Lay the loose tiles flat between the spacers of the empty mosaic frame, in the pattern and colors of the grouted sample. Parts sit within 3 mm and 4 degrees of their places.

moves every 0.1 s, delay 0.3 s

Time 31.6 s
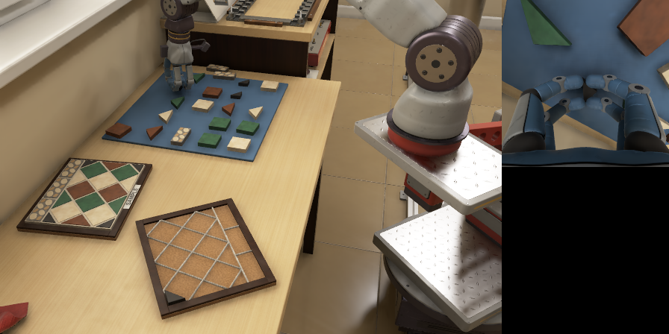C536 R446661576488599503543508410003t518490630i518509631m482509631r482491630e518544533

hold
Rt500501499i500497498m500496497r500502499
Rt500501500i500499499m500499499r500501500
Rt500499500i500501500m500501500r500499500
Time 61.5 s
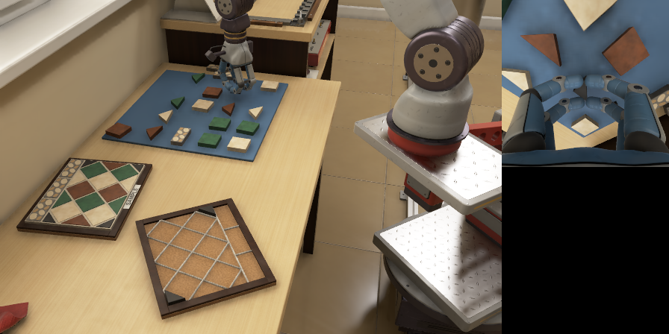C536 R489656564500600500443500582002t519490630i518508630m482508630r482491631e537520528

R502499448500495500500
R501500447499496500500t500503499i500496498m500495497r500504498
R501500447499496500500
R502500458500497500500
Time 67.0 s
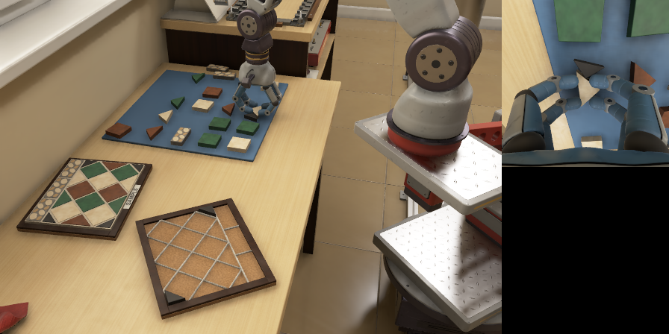C536 R504662542500600500405500532013t519484630i518513631m482513630r482486631e539515520

hold
R500498500
R500494500
R500490499
R499486496500499500500
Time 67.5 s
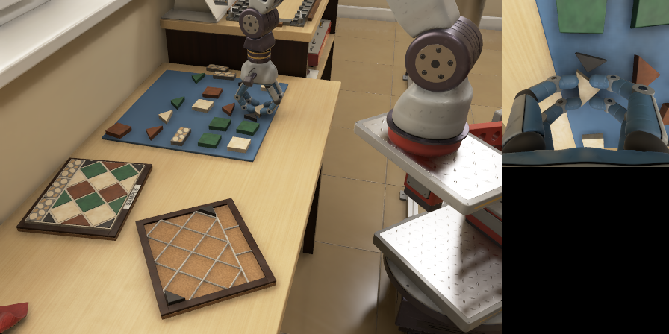C536 R505662543500600500405500532013t519484630i518513631m482513630r482486631e540515520

R497482489500495500500
R494480480500489500500
R490484468500482500500
R487490458500476500500
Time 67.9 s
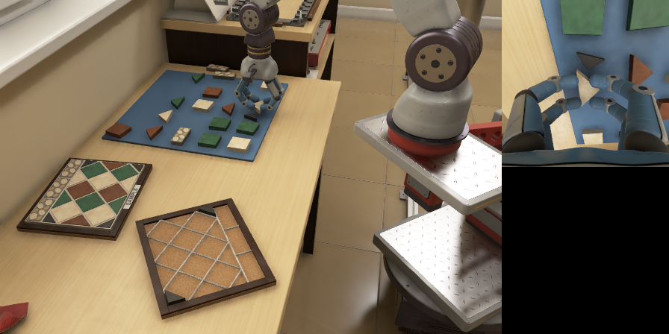C536 R505658543500600500405500532013t519484630i518513631m482513630r482486631e542512518

R486495453500469499500
R486498452499465500500
R486500452499463500500t499503499i500494497
R486500453499463500500t499504498i500493496m500496498r500507497
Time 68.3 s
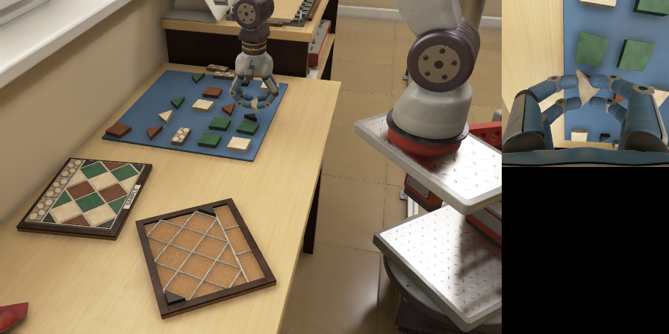C536 R501651530500600501400500507013t519484630i518513631m482513630r482486631e544507508

R486500453499463500500m500495498
R486500452499463500500t500504498
R485500452499463500500
R485500452499463500500
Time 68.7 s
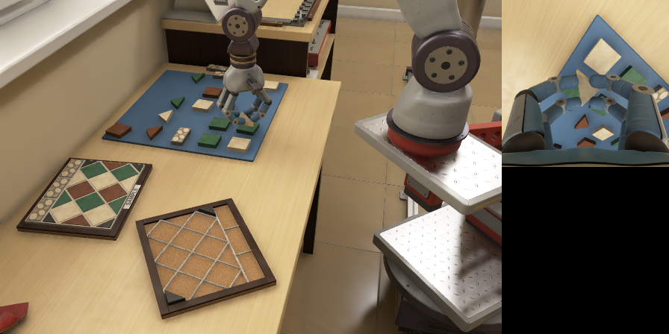C536 R494651509500600501411500455013t518484630i518513631m482513630r482486631e541507497

R486500452499463500500
R486500453499463500500
R485500453499463500500
R485500452499463500500
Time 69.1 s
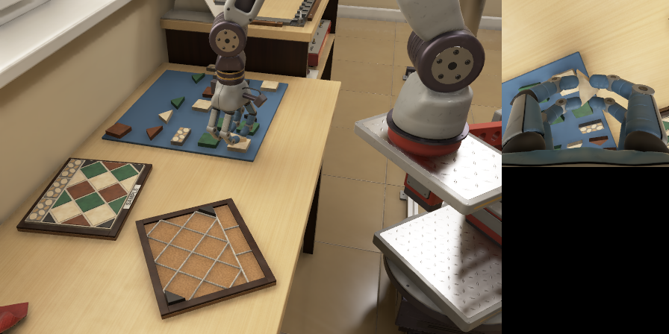C536 R488651488500600500449500414013t518484630i518513631m482513631r482486631e538508486

R486500452499463500500
R486500452499463501500
R486501453500463500500
R485500453500463500500
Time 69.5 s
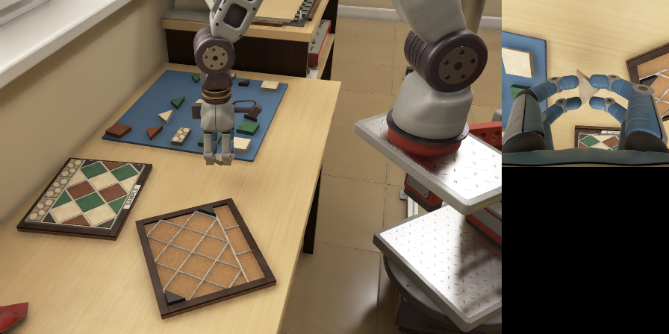C536 R481651467501600500502500400013t518484630i518513631m482513631r482486631e535511474

R485500452499463500500
R486500452499463500500
R486500452499463500500
R486500452499463500500
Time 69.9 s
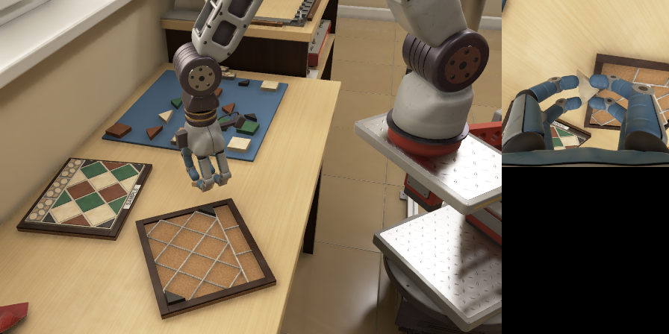C536 R475651447500600501555501417013t518484630i518513631m482513631r482486631e532515463

R485500452499463500500
R485501453499463500500
R486502453499464500500
R486504454499466500500
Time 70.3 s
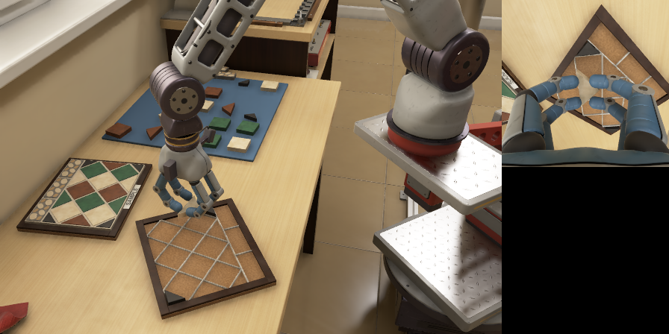C536 R469651426500600500591500459013t518484630i518513631m482513631r482486631e529521452

R488508462499471501500
R492511472500478501500
R496510484500486500500
R498509493499493500500t500503498m500497498
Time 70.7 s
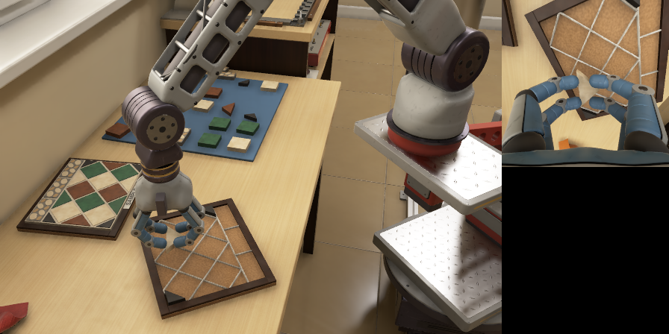C536 R463652405501600500599499512013t518484630i518513631m482513631r482486631e526529442

R499505498499497500500t500502499i500494497m500498499r500506497
R500502500
hold
hold
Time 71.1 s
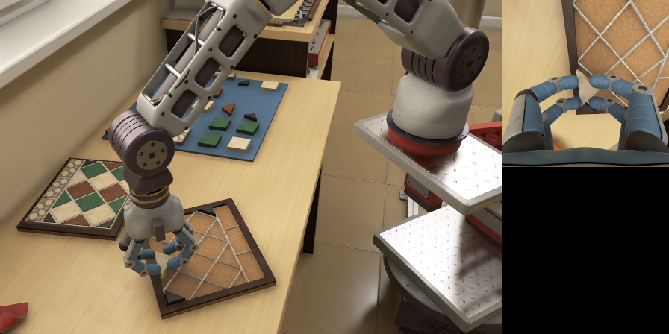C536 R460656397500600500594500535013t518484630i518513631m482513631r482486631e524535437

hold
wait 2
R500502500500501501500t500503499m499497499
R500504500500503501500m499497499
R501505500500504500500m499497499
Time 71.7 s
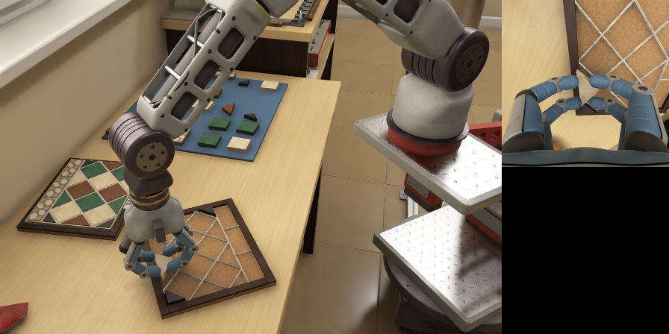C536 R460657397500600500594500535013t518484630i518513631m482513631r482486631e523536437

R501506501500503500500i499493496m499497499r499506496
R500507501
R500508500
R500507500i499494497m499497499r499506497
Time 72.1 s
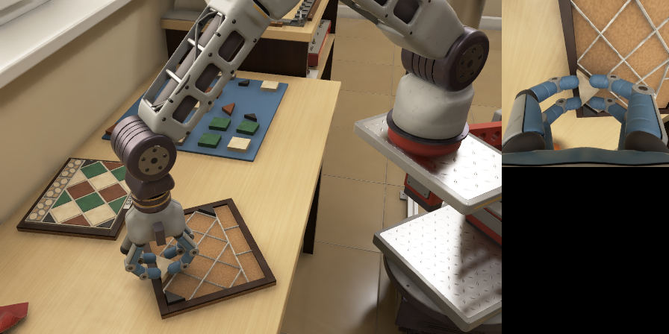C536 R460658397500600500595500531013t518484631i518513631m482513631r482486631e523536436

R500505500
R500503500
hold
hold
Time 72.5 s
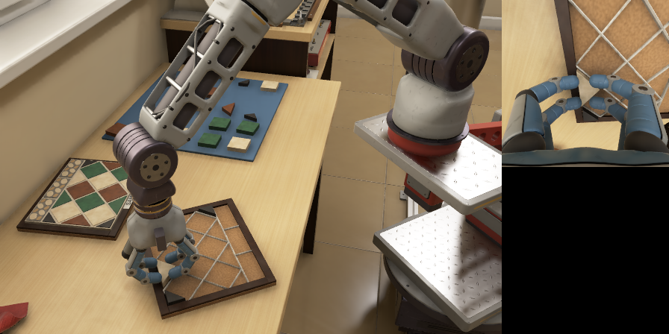C536 R460661397500600500595500531013t518484631i518513631m482513631r482486631e522538436

hold
Rt500501499i500497498m500498499r500503498
R500501500t500501500i500499500m500499500r500501500
Rt500499500i500501500m500501500r500499500
R500498500
R500493501t500498500i500502500m500502500r500498500
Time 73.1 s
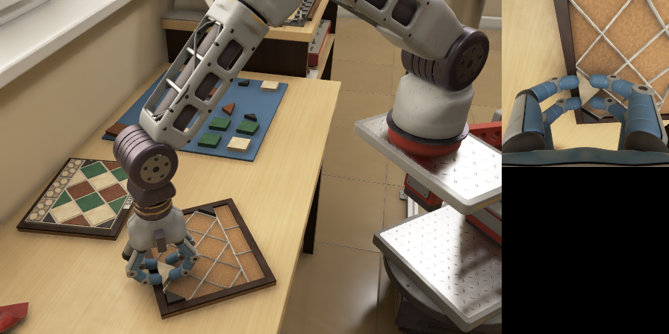C536 R460662397500600500595500531013t518484631i518513631m482513631r482486631e522538436

R501487503500501500500t500496500i500505500m500505500r500496500
R503482510500505500500t500494500i500508500m500508500r500493500
R505478519500511500500t500492501i500509500m500510500r500491500
R509481532500518500500
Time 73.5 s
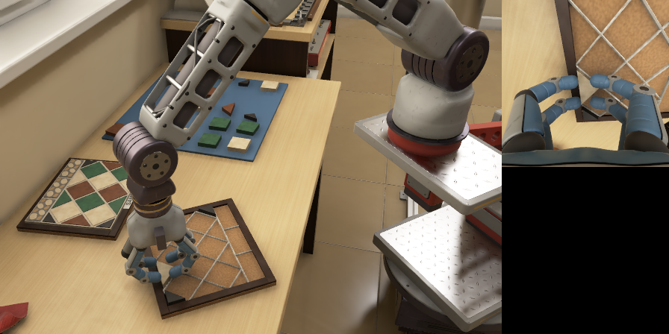C536 R460660398499600500595501531016t518483631i518515631m482515631r482485631e522537436

R512487543500523499500t500497500
R514493550500526499500
R515498553501527500500
R515500554501526500500
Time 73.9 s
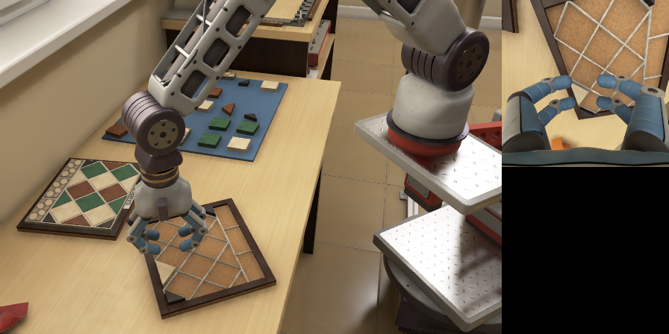C536 R463652408499600500599501511033t518475632i518524631m482524631r482476631e526529442

R515500553500526500500
R515500553500526500500
R515500553501526499500
R515500554501526499500
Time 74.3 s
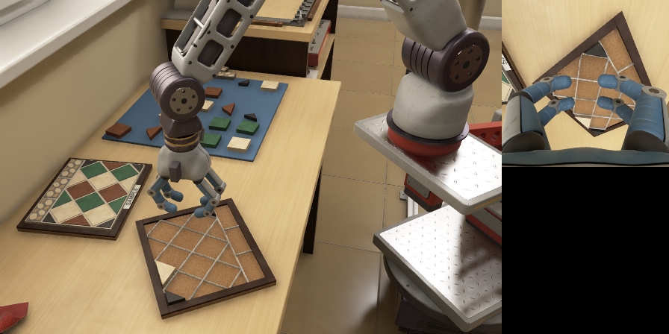C536 R470651431499600500596500472034t518474631i518525631m482525631r482475631e529520454

R515500554501526500500
R515499553501526500500
R515500553500526500500
R515500553500526500500
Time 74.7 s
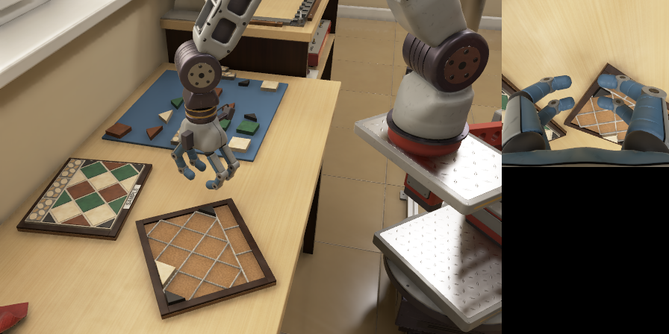C536 R477651454500600500577500437034t518474631i518525631m482525631r482475631e532514466

R515500553501526499500
R515500553501526499500
R515500553501526500500
R515500553501526500500
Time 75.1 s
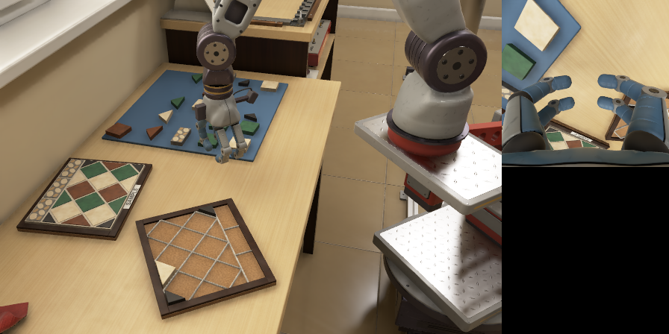C536 R483651477500600499547500412034t518474631i518525631m482525631r482475631e535510479

R515500553501526500500
R515500553501526500500
R515500553500526500500
R514502551500526499500
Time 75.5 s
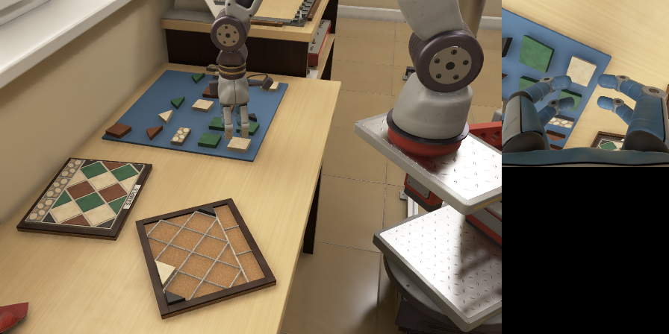C536 R490651501500600500509500400034t518474631i518525631m482525631r482475631e539508491

R513505548501526499500
R510510538501524500500
R508513527501520500500
R505512515501513500500
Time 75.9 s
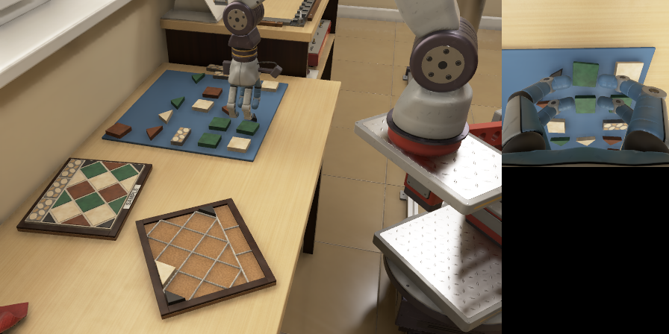C536 R496652523500600499470499405034t518474631i518525631m482525631r482475631e542508504

R501509506501507500500
R500505501500503500500
R500502500500501500500
hold
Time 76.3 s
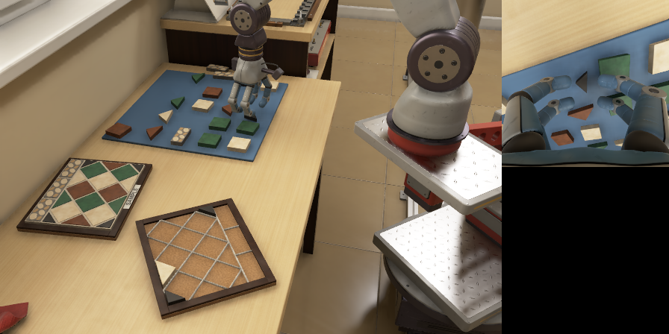C536 R499656533500600500447500415034t518474631i518525631m482525631r482475631e541511512

hold
hold
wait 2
R499504500t500505500i500496500m500496500r500504500
R498508499t500506500i500495500m500495500r500505500
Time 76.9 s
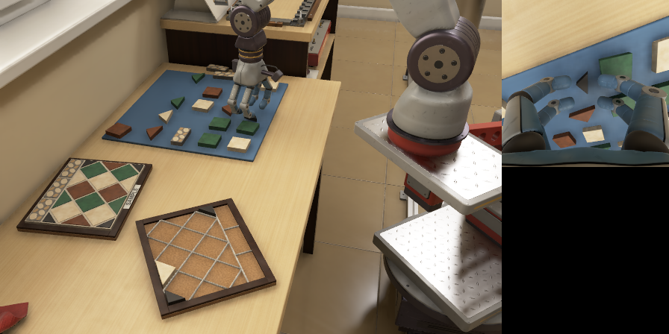C536 R499657534500600500445500416034t518474631i518525631m482525631r482475631e540511513

R499509499i500495500m500495500r500505500
R500508500500501500500t500503500i500494500m500495500r500505500
R500507500i500495500m500495500r500505500
R500505500t500502500m500495500
Rt500503500
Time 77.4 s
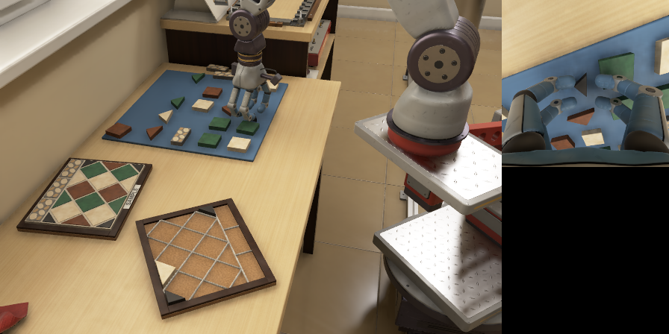C536 R499660533500600500445500416024t518480631i518520631m482521631r482480631e538513513

Rt500499499i500499499m500499499
Rt500501498i500496498m500496498r500505498
Rt500503498i500493497m500493497r500507497
Rt500503499i500495498m500495498r500505498
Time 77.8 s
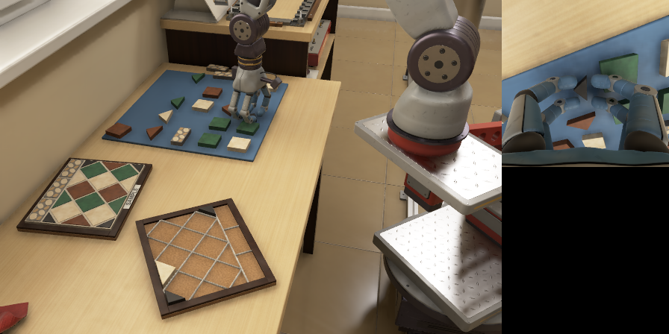C536 R499662533500600500445500417018t518482631i518516631m482516631r482484631e536514514

Rt500500501i500501501m500501501r500499501
Rt500503501i500499502m500499502r500501502
Rt500504501i500498502m500497502r500503502
Rt500505501i500496501
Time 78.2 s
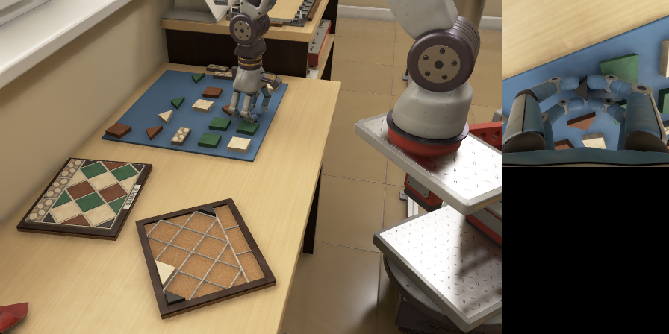C536 R499662533500600500445500417009t518485629i518510628m482510628r482490629e536514514

Rt500505500i500496500m500495500r500505500
Rt500505500i500495500m500495500r500505500
Rt500501499i500498499m500498499r500502499
Rt500503497i500495496m500495496r500505496
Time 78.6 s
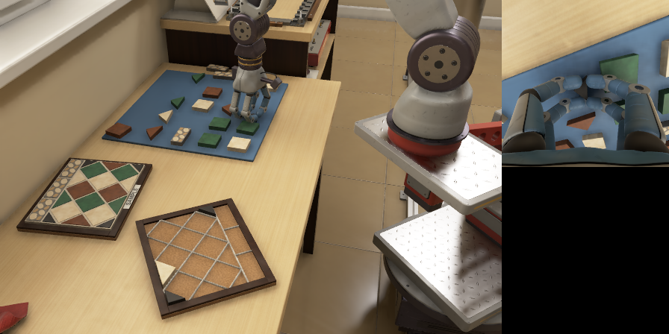C536 R499662533500600500445500417004t518489631i518509631m482508631r482492631e536514514

Ri500493495m500493495r500507495
Ri500495496m500494496r500506496
Rt500503498i500496497m500495497r500505497
hold
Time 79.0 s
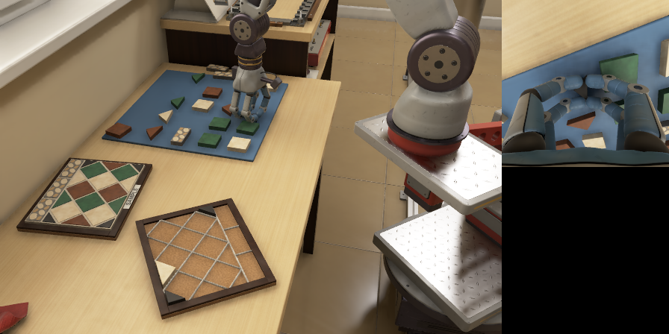C536 R499662533500600500445500417003t518489631i518508631m482508631r482492631e536514514

hold
R500498500
R499495500
R499490499
